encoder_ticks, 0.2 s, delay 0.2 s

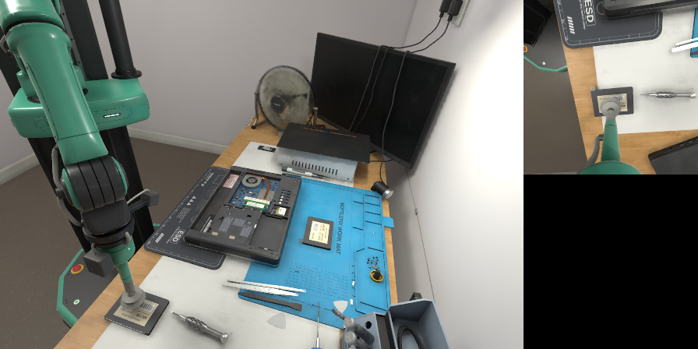R joints -9 47 19 75 -4 39 58, 558 68 37, 1 -4 -100, 72 70 -2, 40. Torso joints 701. Camera 932 135 548, -72 39 -57, 46 89 3
1945,2578,2264,2904,2003,2488,2708,40,701

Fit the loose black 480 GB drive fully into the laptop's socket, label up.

1944,2583,2264,2900,2000,2485,2711,40,701
